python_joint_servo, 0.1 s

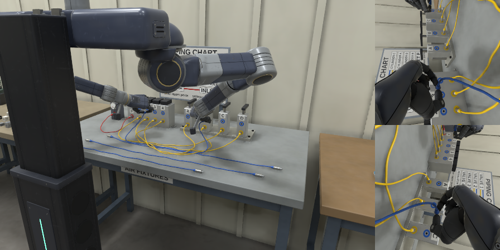R joints 40 87 -127 93 -23 -29 59, 613 -139 963, 79 -22 -57, 32 95 7, 2, tips 18 34 106, 19 58 108, 7 45 63, -10 43 56, -22 42 51. L joints 56 77 -114 91 -4 -12 30, 612 188 962, 74 16 -66, -34 93 -16, 2, tips 18 -34 106, 19 -57 108, 7 -45 63, -10 -43 56, -22 -42 51. Torso joints 646. Base. Camera -538 -563 1366, 86 39 -33, 41 -91 0
right.servo_j([0.703, 1.520, -2.215, 1.628, -0.399, -0.505, 1.022])
right.gripper.move(0.002)
right.move_thumb(0.018, 0.034, 0.106)
right.move_index(0.019, 0.058, 0.108)
right.move_middle(0.007, 0.045, 0.063)
right.move_ring(-0.010, 0.043, 0.056)
right.move_little(-0.022, 0.042, 0.051)
left.servo_j([0.972, 1.340, -1.996, 1.588, -0.071, -0.204, 0.519])
left.gripper.move(0.002)
left.move_thumb(0.018, -0.034, 0.106)
left.move_index(0.019, -0.057, 0.108)
left.move_middle(0.007, -0.045, 0.063)
left.move_ring(-0.010, -0.043, 0.056)
left.move_little(-0.022, -0.042, 0.051)
torso.move(0.646)
base.move(0.000, 0.000, 0.000)

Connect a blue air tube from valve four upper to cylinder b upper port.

right.servo_j([0.668, 1.481, -2.154, 1.475, -0.498, -0.252, 1.038])
right.gripper.move(0.000)
right.move_thumb(0.019, 0.043, 0.102)
right.move_index(0.021, 0.049, 0.103)
right.move_middle(0.007, 0.045, 0.062)
right.move_ring(-0.011, 0.043, 0.056)
left.servo_j([0.902, 1.294, -1.957, 1.415, -0.116, 0.037, 0.483])
left.gripper.move(0.000)
left.move_thumb(0.018, -0.043, 0.102)
left.move_index(0.020, -0.048, 0.103)
left.move_middle(0.007, -0.045, 0.062)
left.move_ring(-0.010, -0.043, 0.057)
